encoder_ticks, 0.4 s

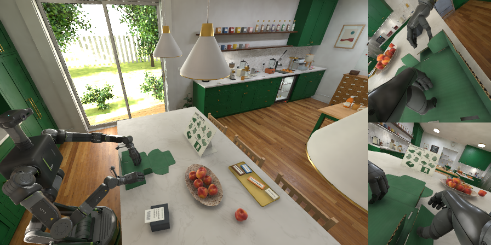R joints 35 37 -40 98 29 -46 48, 577 -156 55, 30 37 -88, 95 0 32, 64, tips 21 7 125, 21 86 125, 4 86 125, -12 86 122, -28 88 110. L joints 61 17 -57 60 79 -66 -44, 571 49 17, 1 0 -100, -30 95 0, 27, tips 15 -26 123, 21 -66 124, 4 -68 125, -12 -70 122, -28 -72 109. Torso joints 380. Base. Camera 657 -1024 1042, 29 80 -53, 94 -35 -1
2446,2471,1594,3168,2380,1523,2590,64,21,7,125,21,86,125,4,86,125,-12,86,122,-28,88,110,2742,2247,1395,2732,2949,1299,1548,27,15,-26,123,21,-66,124,4,-68,125,-12,-70,122,-28,-72,109,380,0,0,2048

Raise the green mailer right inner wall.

2417,2499,1637,3175,2396,1529,2631,64,14,7,124,21,86,125,4,86,125,-12,86,122,-28,88,110,2728,2244,1393,2720,2950,1310,1534,27,15,-27,123,21,-68,125,4,-69,125,-12,-70,122,-28,-73,109,380,0,0,2048
